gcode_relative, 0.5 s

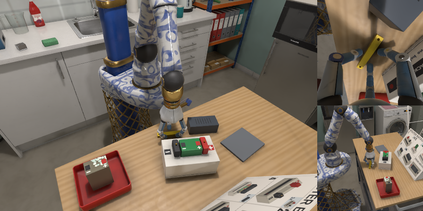R 361 -154 23, 3 -2 -100, 79 -61 4, 42, tips 0 -29 146, 25 14 146, -25 14 146. Camera 686 -561 623, -52 54 -66, 72 69 0

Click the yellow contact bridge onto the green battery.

G91 G1 X-0.2 Y0.6 Z-10.5 A0.4 B0.3 C0.0 S35.6
M100 (thumb) 0.0 3.3 -0.8
M100 (index) -5.3 -2.1 -1.1
M100 (middle) 5.3 -2.5 -1.3
